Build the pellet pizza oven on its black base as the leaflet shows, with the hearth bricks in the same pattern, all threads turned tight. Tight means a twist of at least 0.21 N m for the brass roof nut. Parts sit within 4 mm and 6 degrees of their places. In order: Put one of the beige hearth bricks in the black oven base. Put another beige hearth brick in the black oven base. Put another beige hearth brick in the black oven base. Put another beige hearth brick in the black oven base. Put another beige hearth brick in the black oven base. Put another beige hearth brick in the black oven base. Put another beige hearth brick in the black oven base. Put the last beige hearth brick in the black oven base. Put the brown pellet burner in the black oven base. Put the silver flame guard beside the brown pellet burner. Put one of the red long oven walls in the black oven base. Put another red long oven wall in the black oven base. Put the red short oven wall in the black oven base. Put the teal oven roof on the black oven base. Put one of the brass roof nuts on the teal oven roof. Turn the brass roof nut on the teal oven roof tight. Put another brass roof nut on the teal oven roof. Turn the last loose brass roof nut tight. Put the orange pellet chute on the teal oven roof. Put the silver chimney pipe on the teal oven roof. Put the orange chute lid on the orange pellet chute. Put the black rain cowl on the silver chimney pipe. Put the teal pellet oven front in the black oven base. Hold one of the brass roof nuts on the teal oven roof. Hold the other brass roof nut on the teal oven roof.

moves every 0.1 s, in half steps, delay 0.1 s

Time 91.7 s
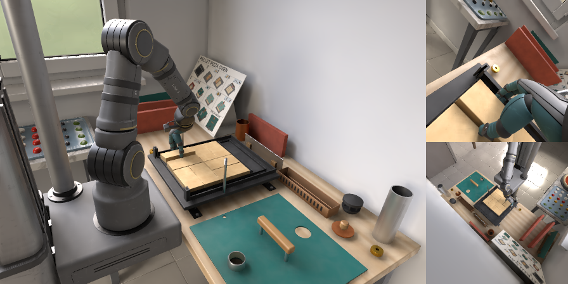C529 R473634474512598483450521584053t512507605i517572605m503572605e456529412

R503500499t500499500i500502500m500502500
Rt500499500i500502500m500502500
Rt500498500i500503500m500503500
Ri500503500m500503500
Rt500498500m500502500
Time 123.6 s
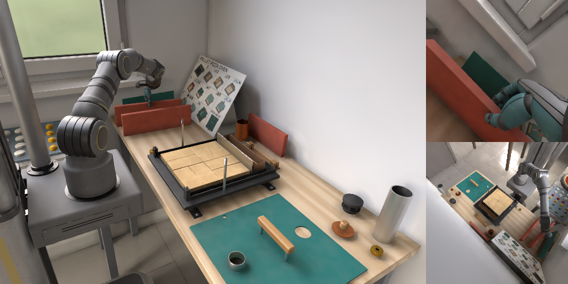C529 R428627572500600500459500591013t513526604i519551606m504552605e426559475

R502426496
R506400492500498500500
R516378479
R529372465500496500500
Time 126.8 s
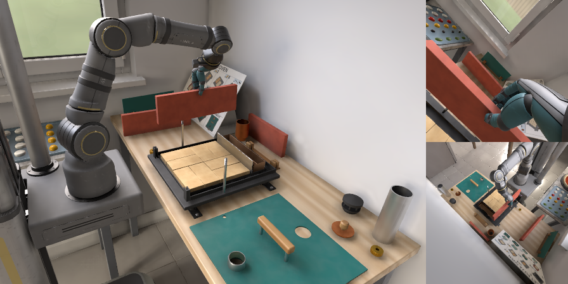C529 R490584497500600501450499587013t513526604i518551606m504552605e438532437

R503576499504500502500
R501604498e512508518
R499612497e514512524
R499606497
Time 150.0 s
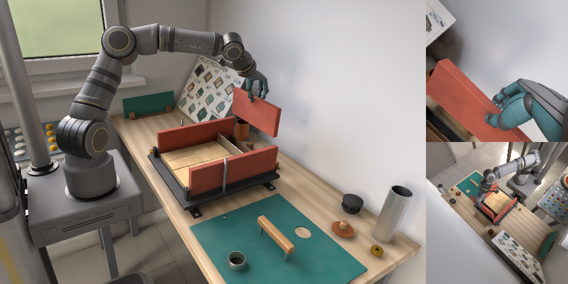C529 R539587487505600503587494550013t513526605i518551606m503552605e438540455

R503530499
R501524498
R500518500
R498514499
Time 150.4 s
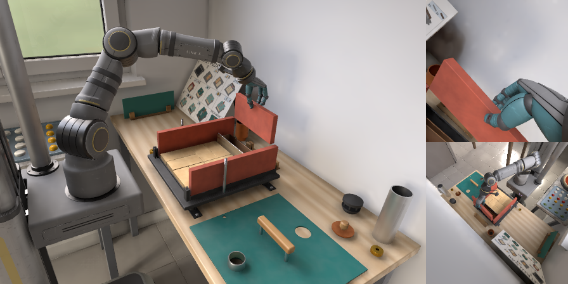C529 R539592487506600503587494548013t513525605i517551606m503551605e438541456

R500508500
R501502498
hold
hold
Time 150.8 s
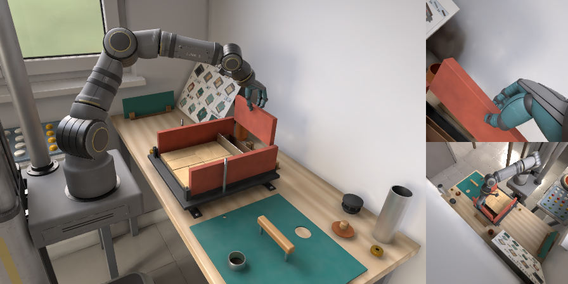C529 R539593487506600503587494548013t513525605i517551606m503551605e438542457

hold
hold
R499518497
R499540497
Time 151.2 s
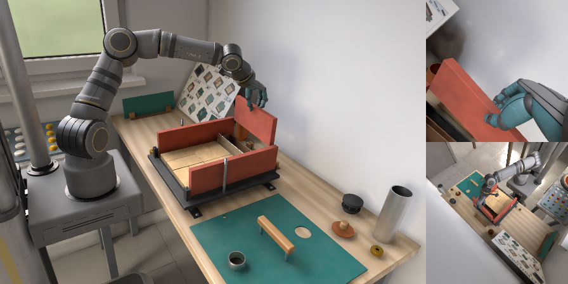C529 R539594487506600503587494548013t513525605i517551606m503551605e438542457

R499564497
R501574498
R501574498t501516494i500489496m500497499
R500566500
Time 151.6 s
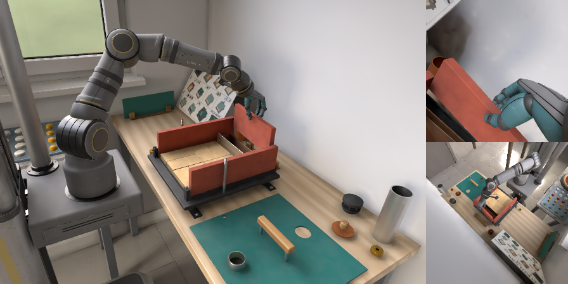C529 R539605487506600503587494548013t513525605i517551606m503551605e440543457

R498550499
R497536497
R492520494
R489510491
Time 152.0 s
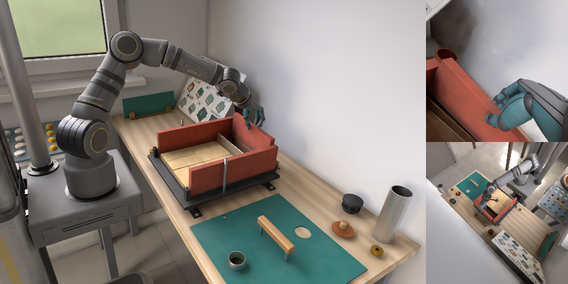C529 R539612487506600503587494548013t513526604i517551606m503552605e441544458

R490508493
R495508496
R502508501
R508504501
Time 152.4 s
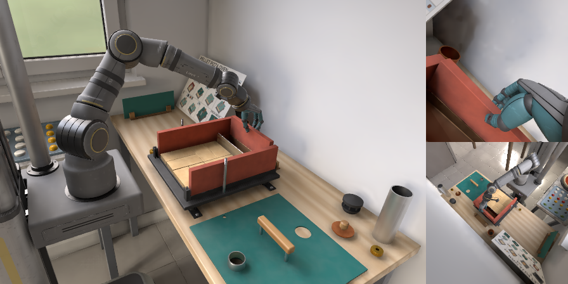C529 R538614486506600503587494548013t513526604i517551606m503552605e441543457

R509502504
hold
R502504501e502508510
R501504498
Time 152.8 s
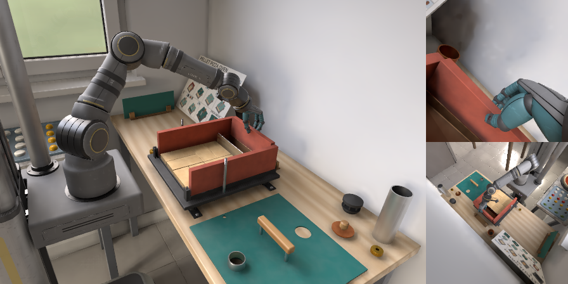C529 R539615487506600503587494548013t512526604i517551606m503552605e442544458

R499506497
R499508497
hold
hold
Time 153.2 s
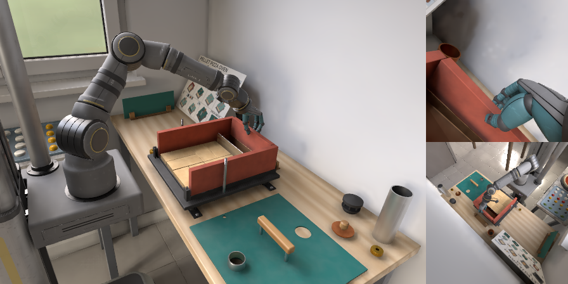C529 R539617487506600503587494548013t512526604i517551606m503552605e442545459

hold
R499502497t501512497i500491497m500497499
Rt500504499i500497499m500499500
Rt500499500i500501500m500501500
Rt500499500i500502500m500502500
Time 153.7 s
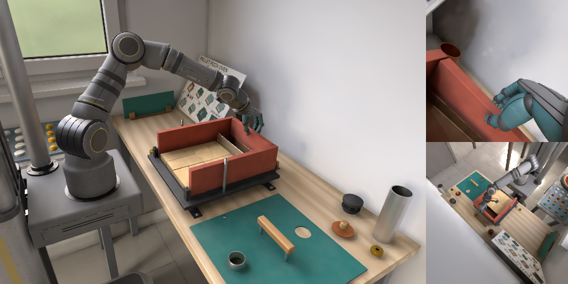C529 R539617487506600503587493548015t512524604i518552606m503553605e442545458

Rt500499500i500502500m500502500
Rt500498500i500502500m500503500
Rt500495500i500506500m500505500
Rt501495500
hold
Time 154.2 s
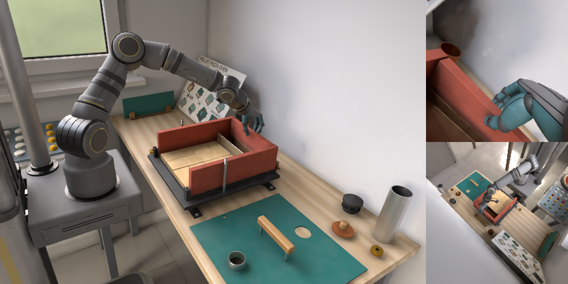C529 R539617487506600503587494548023t512521605i518556606m503557605e442545458

Rt501500500
R500494500t500501500
R500478500
R501458494
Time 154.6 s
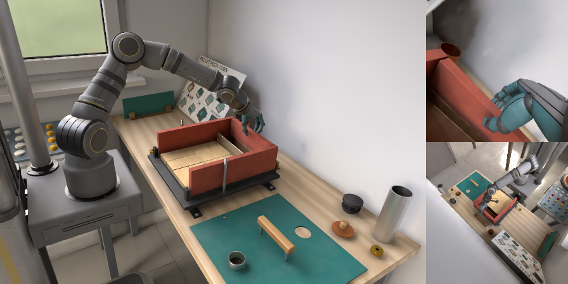C529 R538616487506600503587494548027t513519605i518559606m503559605e442544458

R503454469
R504460436499500502500t500498500i500502500m500502500
R506474402t500495500i500505500m500505500
R509484377
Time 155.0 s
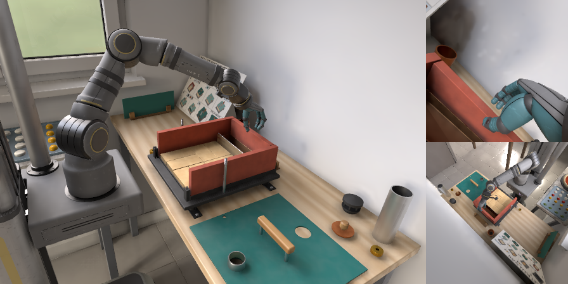C529 R539610481505600503587494548028t513519605i518560606m503560605e441542456

R507492365499498502500t500497500e513474447
R508496359
R509498357
R509498357498500504500
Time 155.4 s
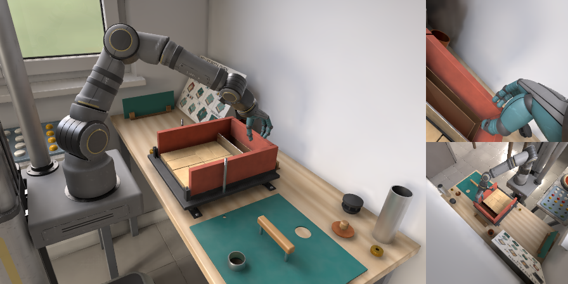C529 R540609458505600503587495549036t513515605i518564606m503564605e444537446

R507500356
R507500356
R507500356499500502500e536506463
R509500357e541512466
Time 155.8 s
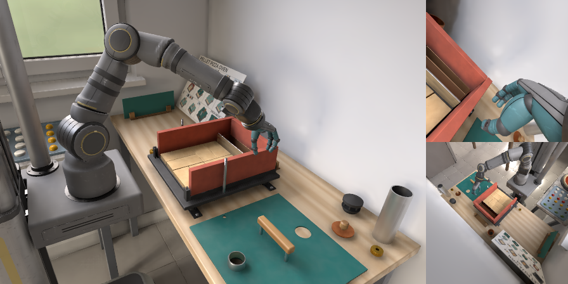C529 R542609438503600502587496549036t513515605i518564606m503564605e447536440

R508500359498498504500
R508500359
R507500356
R508506359
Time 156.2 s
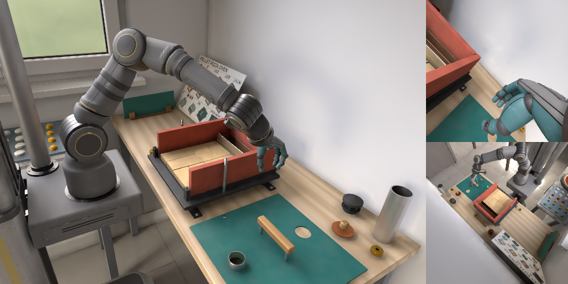C529 R543609413502600501587498550036t513515605i518564606m503564605e456539432

R507520361497500501500
R508538370
R506564389e560550450
R504584412499500502500e556554457
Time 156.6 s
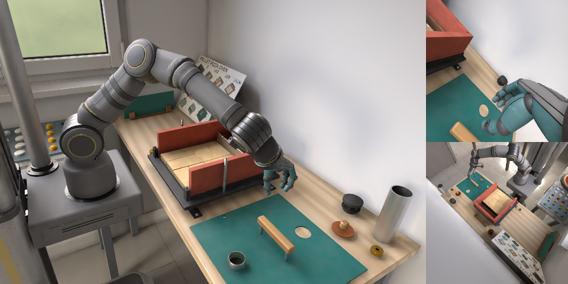C529 R544612394501600501587499550036t513515605i518564606m503564605e463543426

R503590444
R501582468499500502500
R500556485
hold
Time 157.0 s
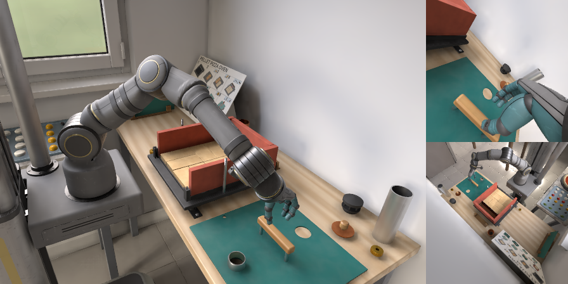C529 R545626385500600501586500550036t513515605i518564606m503564605e470551420

hold
hold
hold
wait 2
R501514503
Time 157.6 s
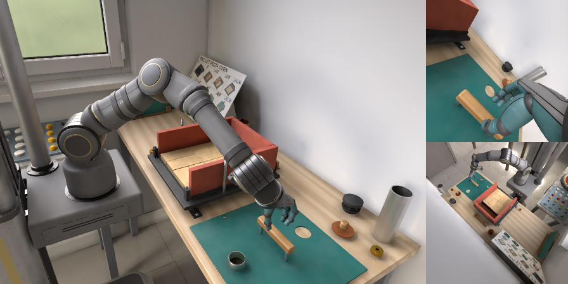C529 R545628384500600500587500550036t513515605i518564606m503564605e472553419

R501528503
R498542504
R498546504497500501500
R498542504
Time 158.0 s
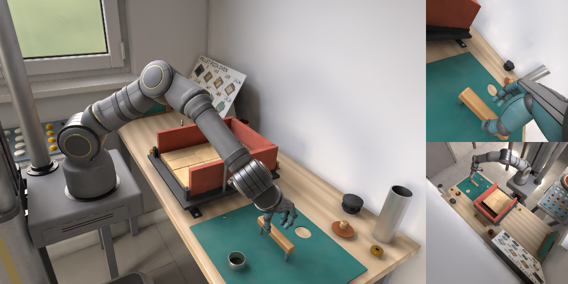C529 R545634385500600500587500550036t513515605i518564606m503564605e473554419

R498536504t500504500i500495500m500497500
R499524502t500506500i500493500m500495500
R500514500i500493500m500495500
Rt500505500i500493500m500495500
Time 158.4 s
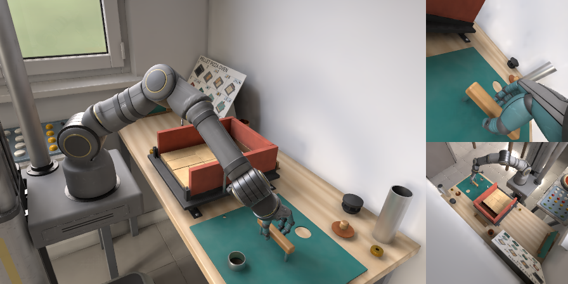C529 R544638385500600499586501550028t513519605i518559606m503560605e474556419

Rt500504500i500493500m500495500
R500500500t500504500i500497499m500495500
Rt500504500m500494500
Rt500504499i500493498m500498499
Rt501513496i499486497m501495498
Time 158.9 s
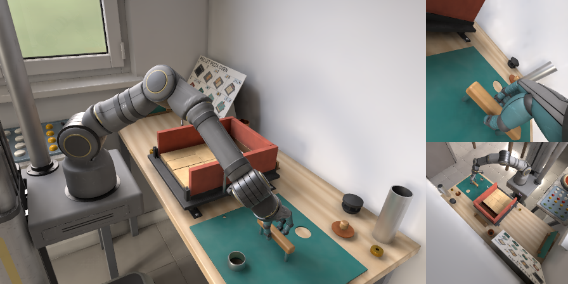C529 R545638385500600499586501550019t513523605i518555606m503555606e474556419

Rt502522491i499480493m501492496
Rt502525490i499479492m500491496
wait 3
R498496499
R498492499
R498482499
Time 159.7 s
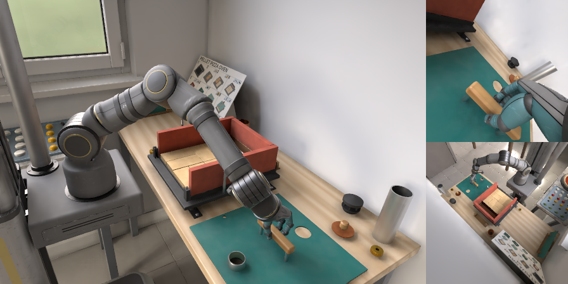C529 R545638385500600499587501550016t513525604i519553606m503554605e474556419

R497470501
R499452502
R500432504e484476512
R499414506
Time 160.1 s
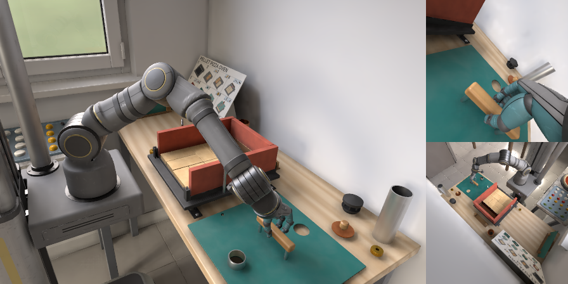C529 R544635385499600499587501550016t513524604i519553606m503554605e473555419

R500390509
R499374513
R499364517
R498362525t504525490i498481492
